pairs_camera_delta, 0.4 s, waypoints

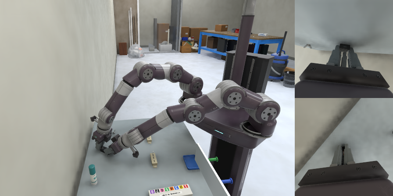R -258 261 1019, -29 80 53, 50 -34 80, 10. L -199 269 987, -66 44 60, -49 36 -80, 29. Base. Camera 1467, -1 -91 -41

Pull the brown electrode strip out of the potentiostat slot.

R: position x=-2 y=+0 z=+2 rotation rx=+0.0 ry=+0.0 rz=-0.1 grip=-3 | L: position x=+0 y=+0 z=+0 rotation rx=-0.1 ry=-0.1 rz=-0.1 grip=-8 | base forward=+0 left=+0 turn_left=+0.0
